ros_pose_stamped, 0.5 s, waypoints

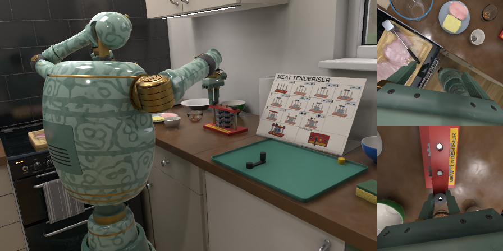R 631 -68 128, 0 0 -100, -99 11 0, 27. L 336 330 284, 29 0 -96, 0 -100 0, 110. Base. Camera -626 -937 446, 74 61 -27, 62 -78 -6
right_pose: {position: {x: 0.6309, y: -0.0681, z: 0.1283}, orientation: {x: -0.667, y: 0.745, z: 0.000, w: 0.000}}
right_gripper: {position: 0.0275}
left_pose: {position: {x: 0.3355, y: 0.3302, z: 0.2842}, orientation: {x: 0.989, y: 0.000, z: 0.149, w: 0.001}}
left_gripper: {position: 0.1100}
base: {forward: 0.0000, left: 0.0000, turn_left: 0.000}

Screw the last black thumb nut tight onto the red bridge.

right_pose: {position: {x: 0.6293, y: -0.0666, z: 0.1276}, orientation: {x: -0.206, y: 0.978, z: 0.001, w: 0.000}}
right_gripper: {position: 0.0178}
left_pose: {position: {x: 0.3359, y: 0.3302, z: 0.2833}, orientation: {x: 0.989, y: 0.000, z: 0.148, w: 0.001}}
base: {forward: 0.0003, left: -0.0002, turn_left: 0.000}
